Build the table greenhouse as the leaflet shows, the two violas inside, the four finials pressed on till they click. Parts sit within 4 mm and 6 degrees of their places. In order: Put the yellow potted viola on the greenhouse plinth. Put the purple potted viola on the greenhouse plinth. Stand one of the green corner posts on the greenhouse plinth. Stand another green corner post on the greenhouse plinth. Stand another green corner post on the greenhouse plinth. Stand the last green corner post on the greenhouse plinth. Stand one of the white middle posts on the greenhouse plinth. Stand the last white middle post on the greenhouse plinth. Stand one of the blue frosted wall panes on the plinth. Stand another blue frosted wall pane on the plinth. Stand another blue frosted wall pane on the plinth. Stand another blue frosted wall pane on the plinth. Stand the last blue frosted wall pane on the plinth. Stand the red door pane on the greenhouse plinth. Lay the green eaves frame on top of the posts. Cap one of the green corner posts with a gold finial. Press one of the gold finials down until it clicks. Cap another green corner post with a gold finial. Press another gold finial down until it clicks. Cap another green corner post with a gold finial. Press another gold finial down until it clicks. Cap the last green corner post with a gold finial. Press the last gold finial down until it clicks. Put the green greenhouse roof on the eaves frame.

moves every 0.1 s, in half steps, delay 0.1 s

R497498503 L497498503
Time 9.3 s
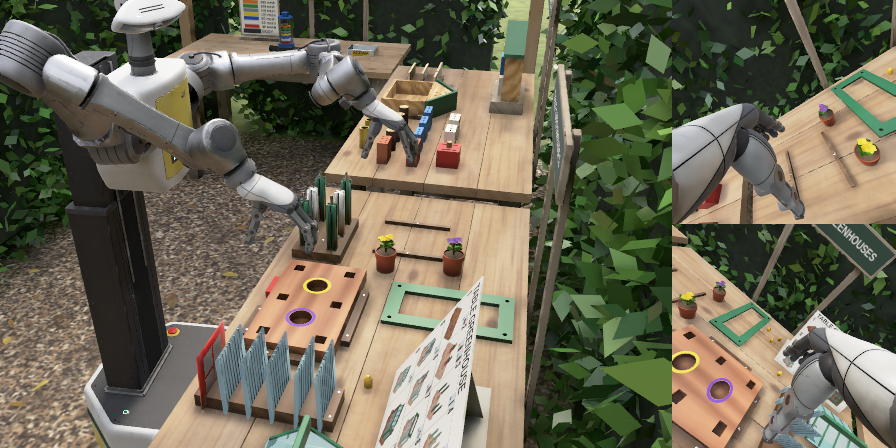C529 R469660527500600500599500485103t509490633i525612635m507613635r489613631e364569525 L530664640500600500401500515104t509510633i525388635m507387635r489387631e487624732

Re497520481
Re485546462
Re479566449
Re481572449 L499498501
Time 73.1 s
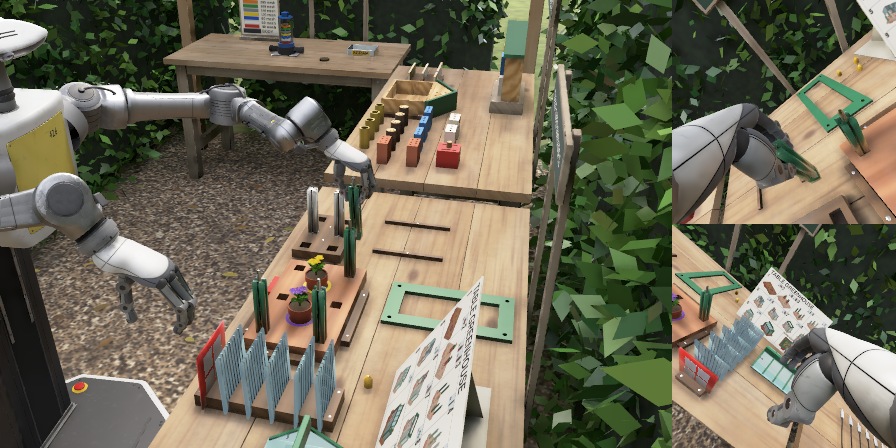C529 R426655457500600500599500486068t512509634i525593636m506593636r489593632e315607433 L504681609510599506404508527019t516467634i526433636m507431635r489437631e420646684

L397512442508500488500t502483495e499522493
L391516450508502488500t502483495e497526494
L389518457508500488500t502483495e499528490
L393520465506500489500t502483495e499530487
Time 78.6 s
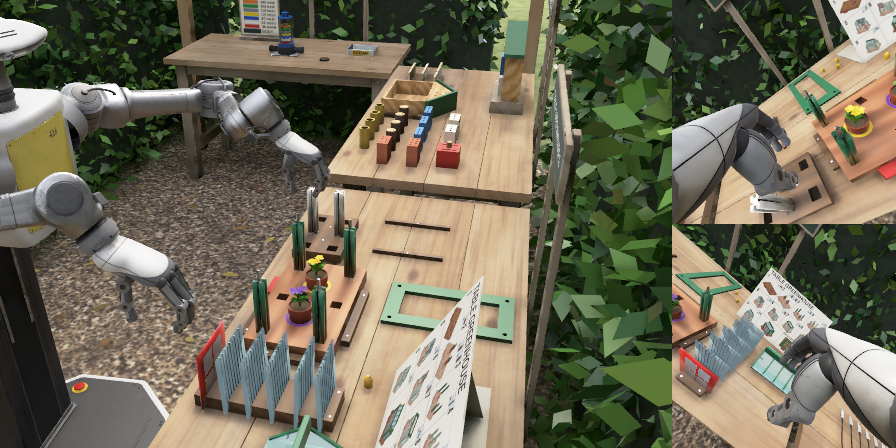C529 R426654458500600500599500486068t512509634i525593636m506593636r489593632e315607433 L477678624501600500403501523041t514478634i525421636m506421635r489420632e405643706

L514512608e447484558
L513514598500502500500e451486550
L510514571500502500500e466494531
L505514544e481496517
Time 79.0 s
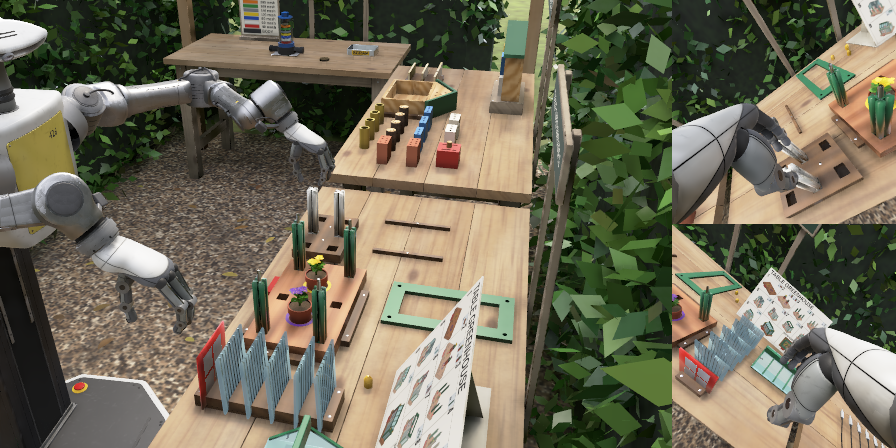C529 R426654458500600500599500486068t512509634i525593636m506593636r489593632e315608433 L479680642500600500403500525041t514478634i525421636m506421635r489420632e397641715

L500508518e496500504
Le500504500
L499496499
hold
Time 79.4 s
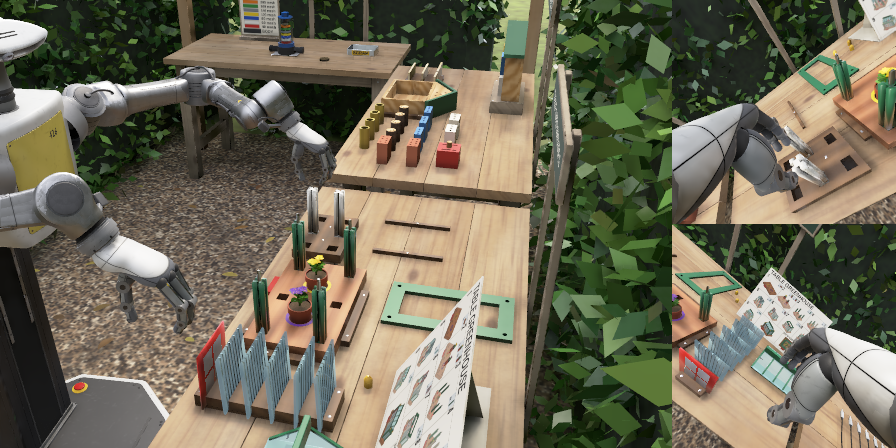C529 R426654458500600500599500486068t512509634i525593636m506593636r489593632e315608433 L480682646500600500403500525041t514478634i525421636m506421635r489420632e394640717

hold
hold
hold
L499498499
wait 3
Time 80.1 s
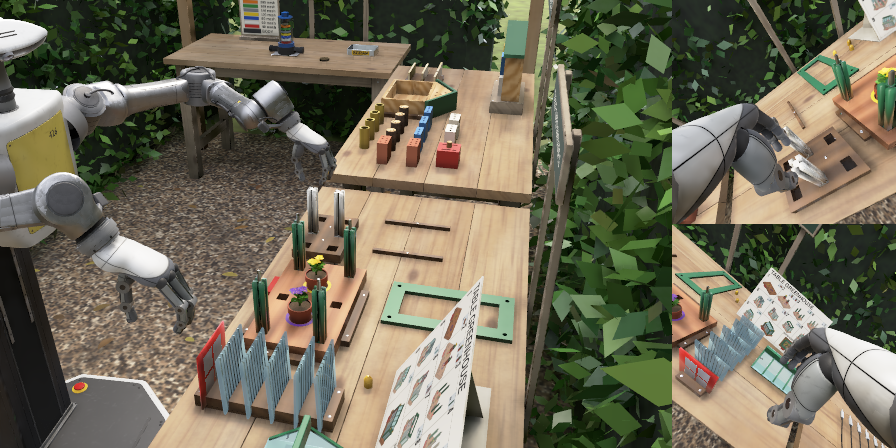C529 R426654458500600500599500486068t512509634i525593636m506593636r489593632e315608433 L480682645500600500403500525041t514478634i525421636m506421635r489420632e394640717

L497508500
L497520500
L497542500497502500500
L497558500t500498500i500503500m500502500r500502500
L497562500500502500500t501494500i500506500m500505500r500505500
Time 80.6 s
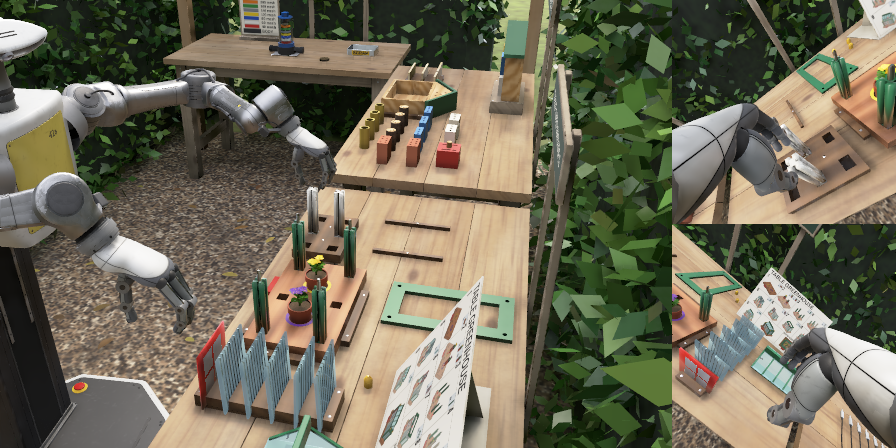C529 R426654458500600500599500486068t512509634i525593636m506593636r489593632e315608433 L480688645500600500403500526041t514478634i525421636m506421635r489420632e393644717

L497554500i500506500m500505500r500505500
L499538501i500506500m500505500r500505500
L497526503t501496500i500506500m500505500r500505500
Li500506500m500505500r500506500
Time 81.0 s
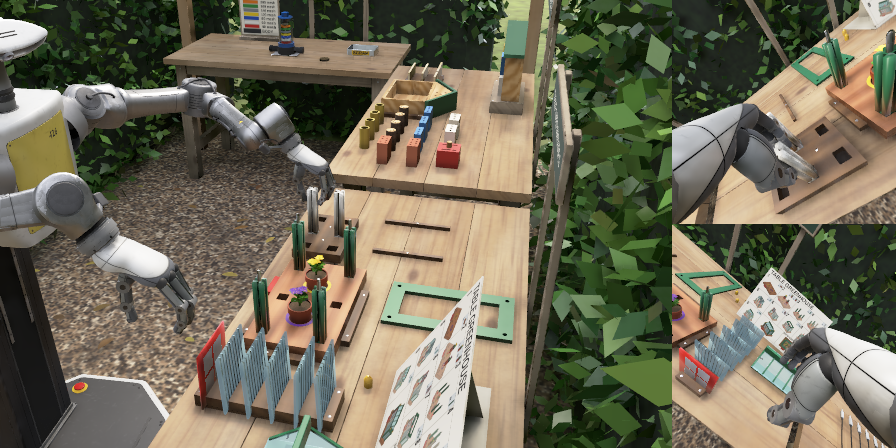C529 R426654458500600500599500486068t512509634i525593636m506593636r489593632e315608433 L480697645500600500404500527030t515472634i525427636m506426635r489425632e393649717

Lt501496500i500507500m500505500r500506500
Lt501496500i500507500m500505500r500506500
Lt500501500i500502499m500505500r500506500
Lt500498500i499504499m500501500r500506500
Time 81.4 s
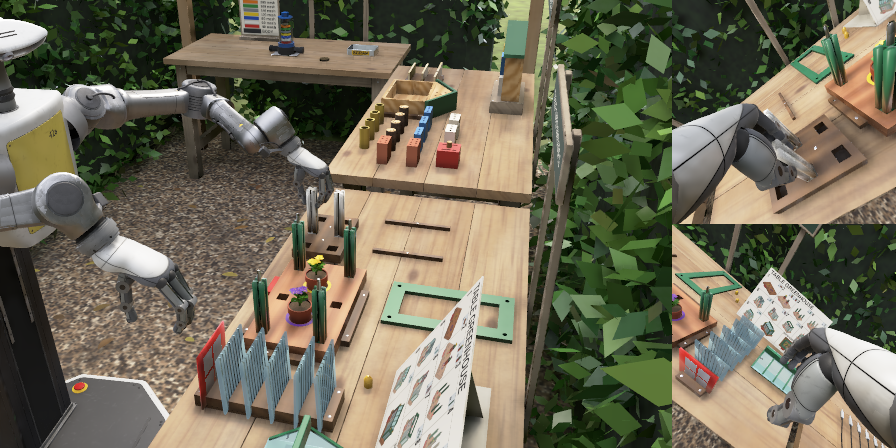C529 R426654458500600500599500486068t512509634i525593636m506593636r489593632e315608433 L480699645500600500404500527021t515470635i525434637m506432636r489433632e393650717

Lt501491498i499506498m500501499r500506500
Lt502483495i499509497m500502498
Lt502480494i499511496m500504498
Lt502482495
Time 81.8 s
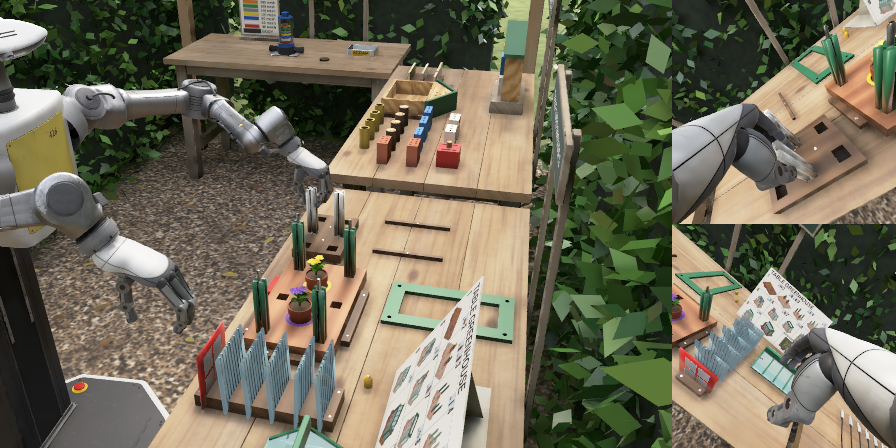C529 R426654458500600500599500486068t512509634i525593636m506593636r489593632e315608433 L480699645500600500404500527020t515470634i525435636m506433635r489440632e393650717

L497486500t501483495i498512496m500506498
L497472500t501483495
L500448500t501483495
L499432496t501483495
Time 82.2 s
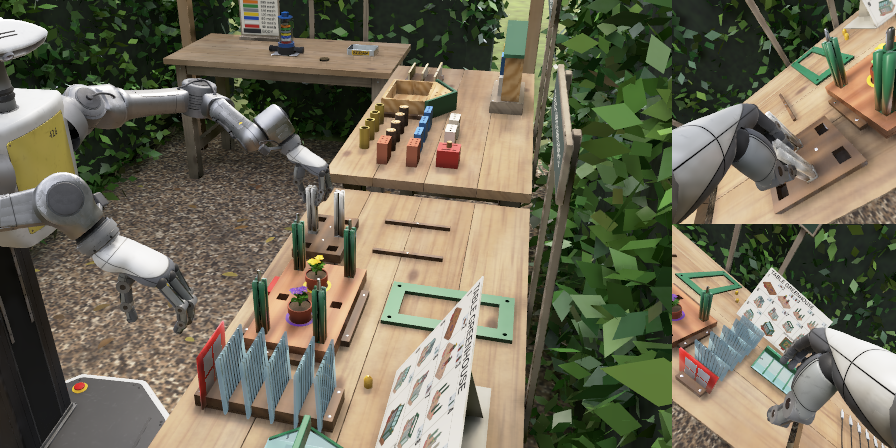C529 R426654458500600500599500486068t512509634i525593636m506593636r489593632e315608433 L480696645500600500404500527019t515469634i526435636m507433635r489440632e393647717

L504418472t501483495
L507418445t501483495
L511428420t501483495e559480446
L513438407501500499500t501483495
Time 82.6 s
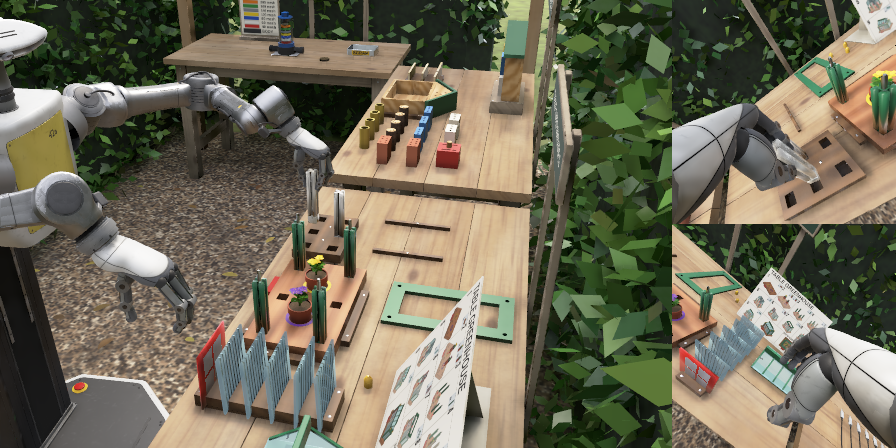C529 R425654458500600500599500486068t512509634i525593636m506593636r489593632e315608433 L481682640500600500404500526019t515469634i526435636m507433635r489440632e398643714

L512446400502500496500t501483495
L511452399503500494500t501483495
L508458396503500494500t502483495
L507462394502500493500t502483495
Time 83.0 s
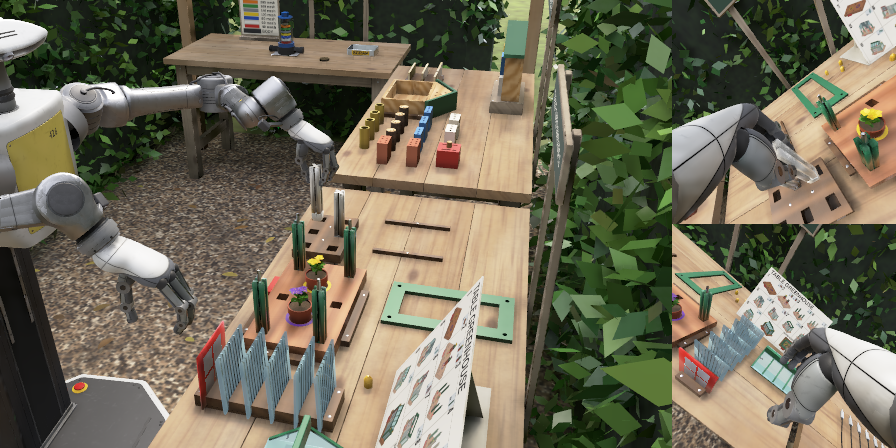C529 R426654458500600500599500486068t512509634i525593636m506593636r489593632e315608433 L484670617502600502404502526019t515469634i526435636m507433635r489440632e414640696

L507470391503500492500t502483495
L507476391505500490500t502483495e548492403
L504482388506500489500t502483495e542492400
L503488390505500488500t502483495e537496397
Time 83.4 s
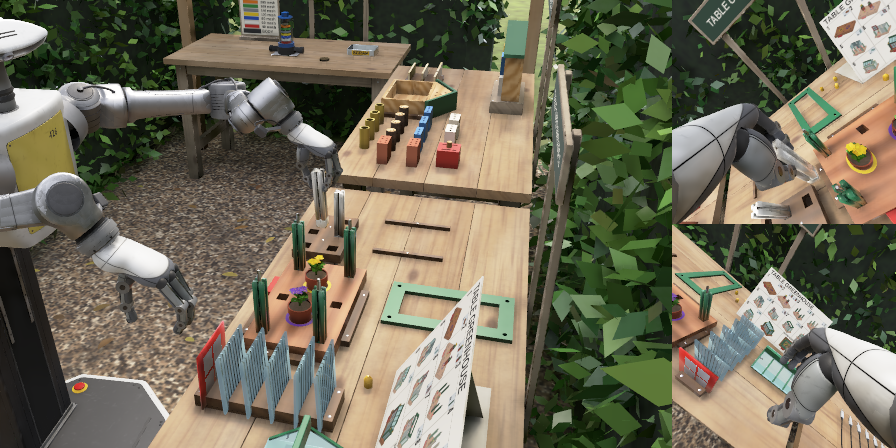C529 R426655458500600500599500486068t512509634i525593636m506593636r489593632e315608433 L487665598507600504404505526019t515469634i526435636m507433635r489440632e422639681

L500500390505500488500t502483495e529500398
L500510390506500486500t502483495
L498524394508500485500t502483495
L498538399507500483500t502483495
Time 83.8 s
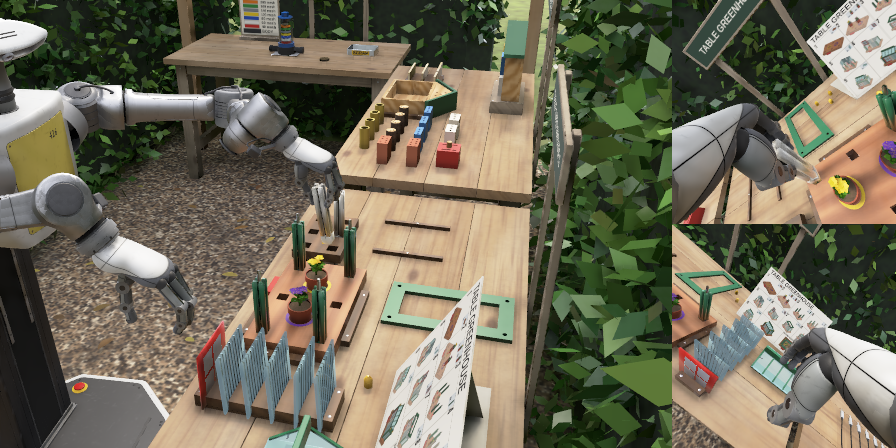C529 R426655457500600500599500486068t512509634i525593636m506593636r489593632e315608433 L488664575515598509404512527019t515469634i526435636m507433635r489440632e429638660

L498560411505500485500t502483495
L497576428505502488500t502483495e497538428
L497586452503502492500t502483495e493544450
L497584473500500494500t502483495e492544467
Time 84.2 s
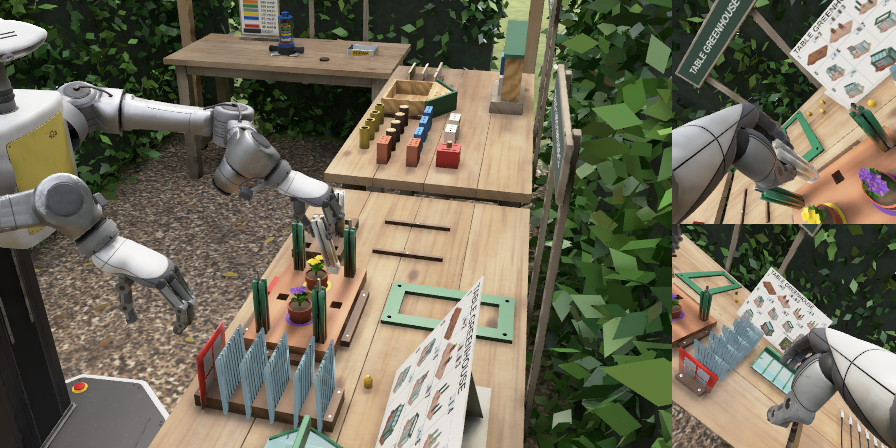C529 R426655457500600500599500486068t512509634i525593636m506593636r489593632e315608433 L489677554525596515406520528019t515469634i526435636m507433635r489440632e429646640

L499568490500500497500t502483495
L499542499t502483495
L498520504t502483495
Lt502483495
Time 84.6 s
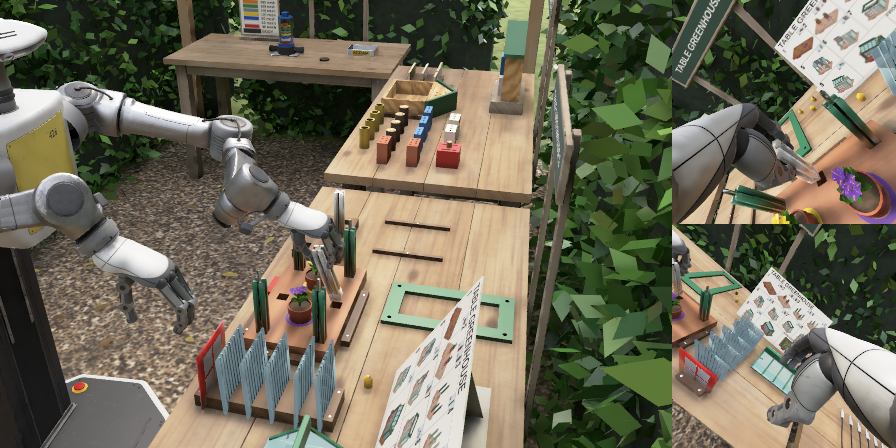C529 R426655458500600500599500486068t512509634i525593636m506593636r489593632e315608433 L489689552527595515406522528019t515469634i526435636m507433635r489440632e428651638

Lt502483495
Lt502483495
Lt502483495
Lt502483495
Lt502483495
L498496504t502483495
Lt502483495
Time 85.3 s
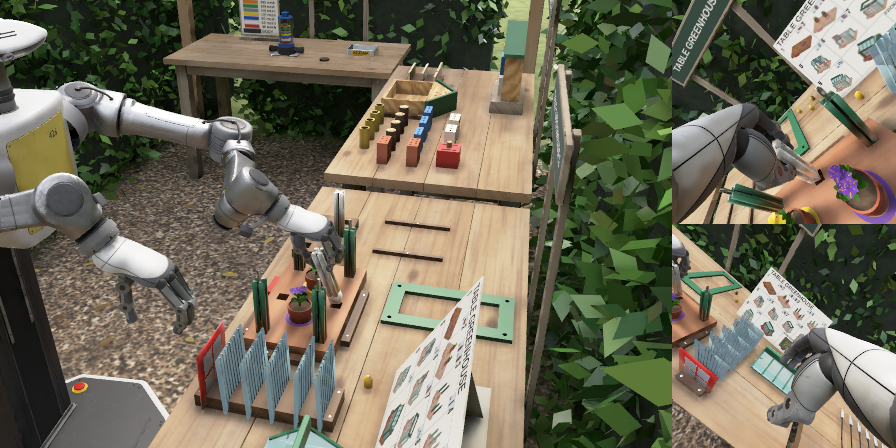C529 R426655457500600500599500486068t512509634i525593636m506593636r489593632e315608433 L489690552527595515406522528019t515469634i526435636m507433635r489440632e428652638

Lt502483495
Lt502483495
Lt502483495
L499502501499496499500t502483495
L499508501497490497500t502483495
L499512501497488497500t502483495
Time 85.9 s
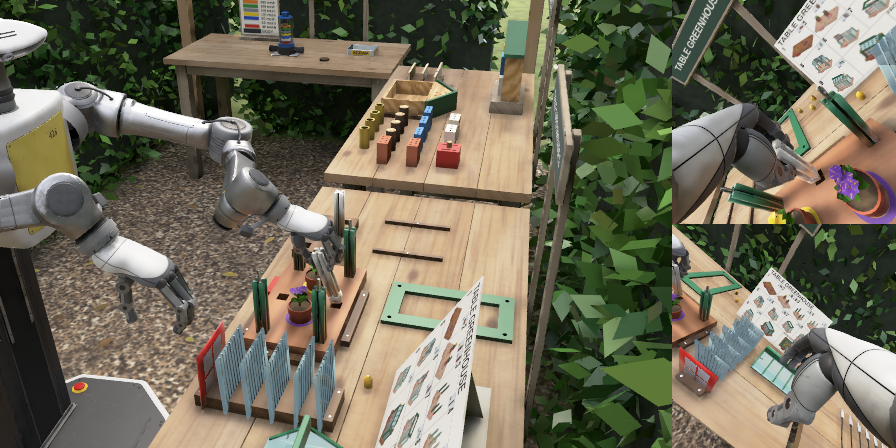C529 R426655458500600500599500486068t512509634i525593636m506593636r489593632e315608433 L489690552527595515406522526019t515469634i526435636m507433635r489440632e428652638

L499510501t502483495
L497506500t502483495
L490502498t502483495
L492500500497500503500t502483495
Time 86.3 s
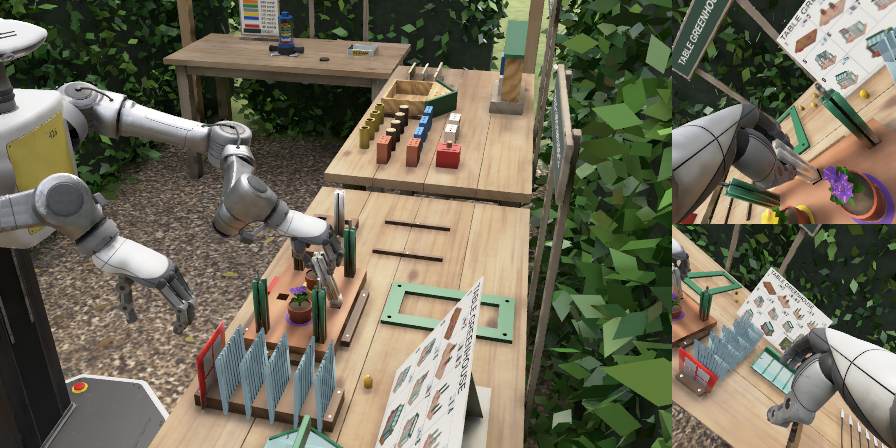C529 R426655457500600500599500486068t512509634i525593636m506593636r489593632e315608433 L489693551527595515405523522019t515469634i526435636m507433635r489440632e427654636

L501498504494500508500t502483495
L514500512491500517500t502483495
L523502517488500522500t502483495
L527504518485500525500t502483495
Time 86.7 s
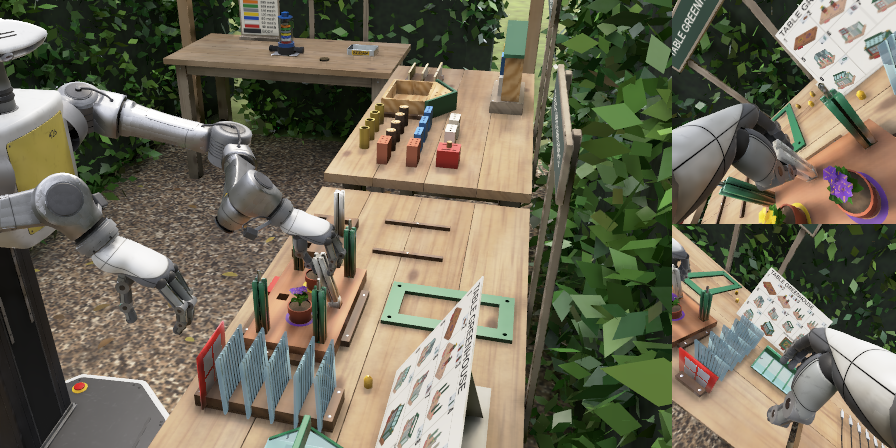C529 R426655457500600500599500486068t512509634i525593636m506593636r489593632e315608433 L490693552520597511404517521019t515469634i526435636m507433635r489440632e427654637

L530506521485500525500t502483495
L527510518488500522500t502483495
L522514515491500517500t502483495
L512514511495500510500t502483495
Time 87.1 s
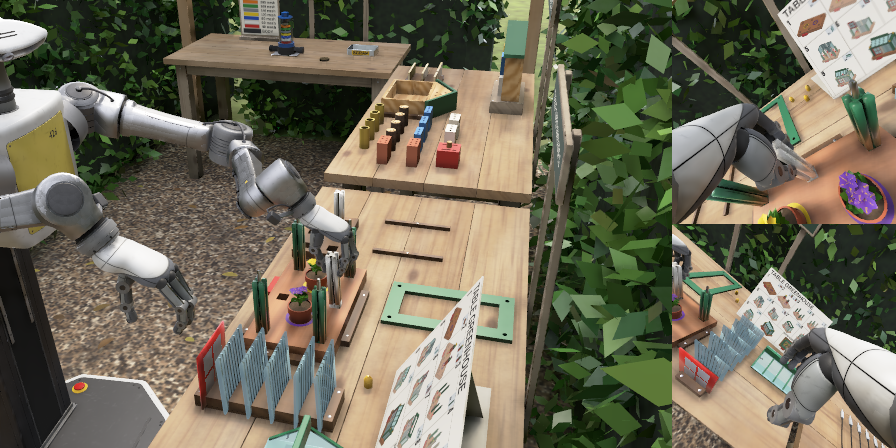C529 R426655458500600500599500486068t512509634i525593636m506593636r489593632e315608433 L496696555502600501402502520019t515469634i526435636m507433635r489440632e428654640

L504510507t502483495
L500504503t502483495
L497502503499500499500t502483495
Lt502483495
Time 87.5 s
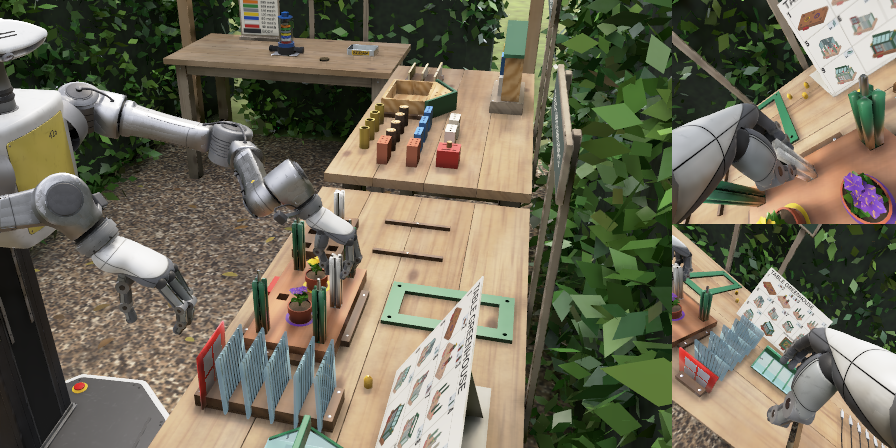C529 R425654457500600500599500486068t512509634i525593636m506593636r489593632e315608433 L496697556501600500402501520019t515469634i526435636m507433635r489440632e427655640

Lt502483495
Lt502483495
Lt501491498i499506499m500503499
L500502503500498500500t500500501i500500501m500501500
Lt500501500i500499500m500499500r500499500
L497500503
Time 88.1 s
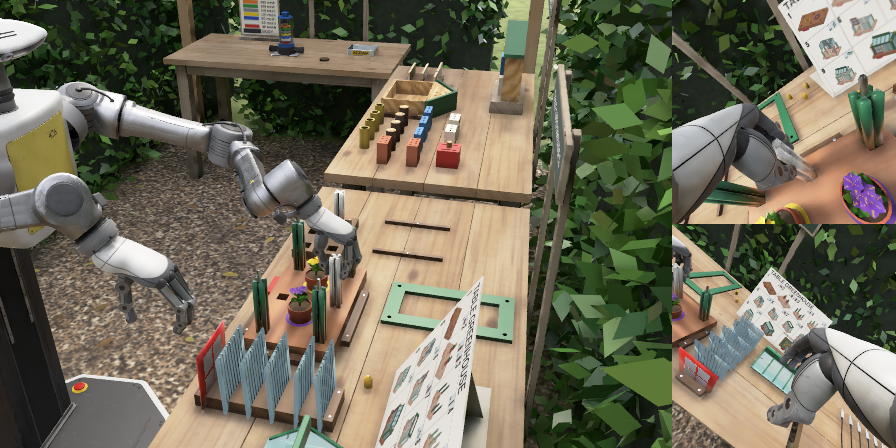C529 R426654457500600500599500486068t512509634i525593636m506593636r489593632e315608433 L496698556501600500402501519021t515470635i526434637m507432636r489440632e427655640

L497496503t500500499i500499499m500498500r500498500
L497492503i500499500r500498500
L499484501t499504500i500495500m500495500r500494500
L499474501t499508500i500489500m500492500r500489500
